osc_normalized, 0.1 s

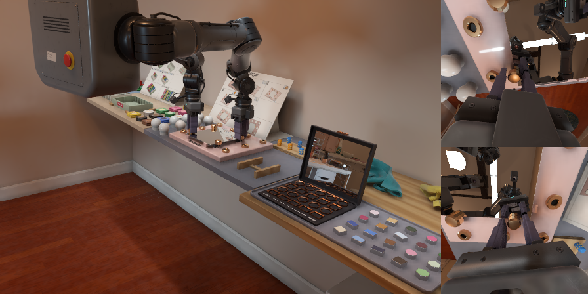R 602 -122 58, 0 0 -100, 100 6 0, 35. L 516 75 57, 0 0 -100, -51 -86 0, 35. Base. Camera -633 -1028 543, 73 60 -33, 65 -76 5

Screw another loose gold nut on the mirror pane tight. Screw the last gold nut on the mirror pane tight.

[0.000, -0.003, -0.001, 0.000, 0.000, 0.318, 0.25, -0.003, 0.003, 0.000, -0.001, 0.003, 0.324, 0.26, 0.000, 0.000, 0.000]
